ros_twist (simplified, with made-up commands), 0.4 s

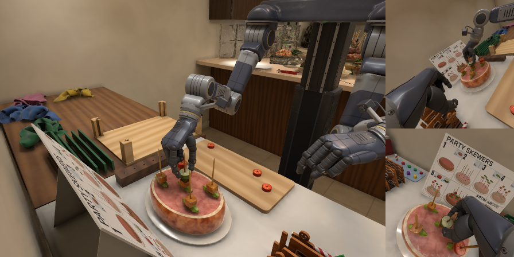R 641 -48 130, 0 22 -97, 100 0 0, 17, tips 15 24 124, 15 69 126, 7 44 68, -10 41 61, -22 40 55. L 495 210 193, 27 -40 -88, -78 44 -44, 18, tips 15 -23 125, 16 -70 126, 6 -44 74, -10 -40 66, -22 -39 59. Base. Camera 965 328 489, -62 -66 -43, -73 68 1

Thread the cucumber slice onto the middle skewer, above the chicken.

right_twist: {linear: {x: 0.001, y: 0.001, z: -0.031}, angular: {x: 0.00, y: 0.00, z: 0.00}}
right_gripper: {position: 0.002}
right_thumb: {thumb_x: 0.000, thumb_y: 0.000, thumb_z: 0.000}
right_index: {index_x: 0.000, index_y: 0.000, index_z: 0.000}
right_middle: {middle_x: 0.000, middle_y: 0.000, middle_z: 0.000}
right_ring: {ring_x: 0.000, ring_y: 0.000, ring_z: 0.000}
right_little: {little_x: 0.000, little_y: 0.000, little_z: 0.000}
left_twist: {linear: {x: 0.000, y: 0.000, z: 0.000}, angular: {x: 0.00, y: 0.00, z: 0.00}}
left_gripper: {position: 0.019}
left_thumb: {thumb_x: 0.000, thumb_y: 0.000, thumb_z: 0.000}
left_index: {index_x: 0.000, index_y: 0.000, index_z: 0.000}
left_middle: {middle_x: 0.000, middle_y: 0.000, middle_z: 0.000}
left_ring: {ring_x: 0.000, ring_y: 0.000, ring_z: 0.000}
left_little: {little_x: 0.000, little_y: 0.000, little_z: 0.000}
cmd_vel: {linear: {x: 0.000, y: 0.000}, angular: {z: 0.000}}
